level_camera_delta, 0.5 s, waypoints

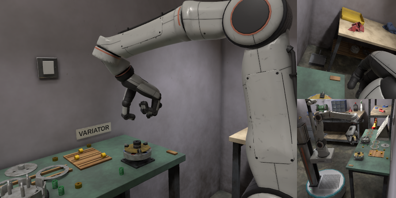R -35 187 794, -12 97 21, 91 2 42, 27, tips 23 33 155, 23 100 157, 9 62 104, -14 57 89, -30 56 83. Camera 370, 0 14 99, 100 3 0

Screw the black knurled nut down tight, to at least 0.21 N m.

R506483490508485501499t499500500i500500500m500500501r500500504l500500502
